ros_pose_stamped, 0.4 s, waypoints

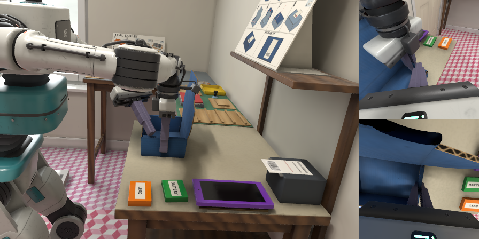R 447 -65 33, 0 0 -100, -10 -99 0, 8. L 403 -55 84, 44 -64 -63, -83 -55 -1, 0. Base. Camera 322 -928 424, 18 93 -32, 98 -16 9
right_pose: {position: {x: 0.4466, y: -0.0651, z: 0.0332}, orientation: {x: 0.999, y: -0.052, z: 0.001, w: 0.002}}
right_gripper: {position: 0.0080}
left_pose: {position: {x: 0.4025, y: -0.0546, z: 0.0840}, orientation: {x: 0.796, y: -0.429, z: 0.380, w: 0.197}}
left_gripper: {position: 0.0000}
base: {forward: 0.0000, left: 0.0000, turn_left: 0.000}

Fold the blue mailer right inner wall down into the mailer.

right_pose: {position: {x: 0.4466, y: -0.0719, z: 0.0292}, orientation: {x: 0.999, y: -0.052, z: 0.001, w: 0.002}}
right_gripper: {position: 0.0230}
left_pose: {position: {x: 0.4018, y: -0.0513, z: 0.0587}, orientation: {x: 0.811, y: -0.429, z: 0.352, w: 0.186}}
